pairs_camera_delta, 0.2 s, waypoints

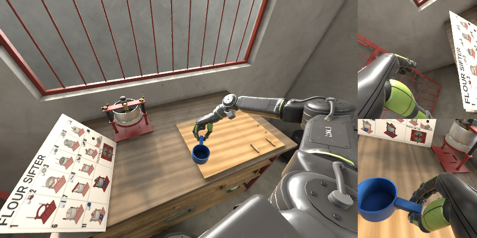R 112 96 662, -12 92 37, -98 -16 8, 12, tips 15 31 124, 24 59 126, 7 59 125, -10 41 56, -22 42 51. L -473 129 192, 0 74 68, 63 53 -57, 96, tips 15 12 123, 21 -106 124, 4 -106 125, -13 -107 122, -28 -104 102. Base. Head -29 42. Camera 640, 0 -74 -67

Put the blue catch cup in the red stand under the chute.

R: position x=-3 y=-42 z=+15 rotation rx=-0.4 ry=+13.6 rz=+12.7 grip=-12 thumb thumb_x=+4 thumb_y=+25 thumb_z=-10 index index_x=-3 index_y=-14 index_z=-6 middle middle_x=-1 middle_y=-11 middle_z=-6 ring ring_x=+0 ring_y=+2 ring_z=-1 little little_x=+0 little_y=+0 little_z=+0 | L: position x=-1 y=+0 z=+1 rotation rx=+0.0 ry=+0.0 rz=+0.0 | base forward=+0 left=+0 turn_left=-0.1
